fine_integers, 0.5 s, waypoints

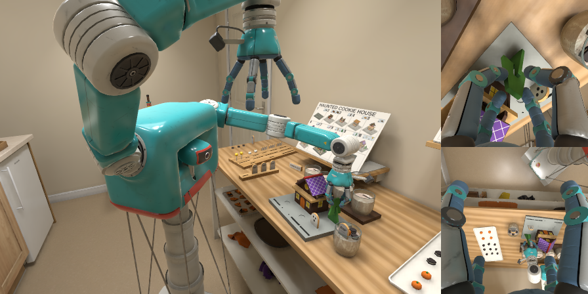R 372 -194 531, 0 0 -100, 0 100 0, 126, tips 0 -73 123, 72 0 123, 0 72 123, -72 0 123. L 589 162 109, -1 -2 -100, 61 -79 0, 36, tips 0 24 123, 20 0 125, 0 -25 123, -19 0 125. Base. Camera 469 -662 598, -35 88 -33, 93 35 -5
37165,-19402,53121,-8,31411,-11,12610,0,-7256,12322,7238,0,12328,0,7239,12327,-7238,0,12328,58874,16155,10891,29619,10160,-294,3551,0,2439,12332,1981,0,12486,0,-2452,12335,-1874,0,12547,0,0,0

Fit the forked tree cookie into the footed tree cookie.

37206,-19389,53114,-7,31423,-12,12610,0,-7253,12323,7235,0,12329,0,7235,12329,-7235,0,12329,58850,16204,11586,29633,10165,-328,3564,0,2391,12335,1493,0,12312,0,-2436,12371,-1381,0,12370,-2,2,0
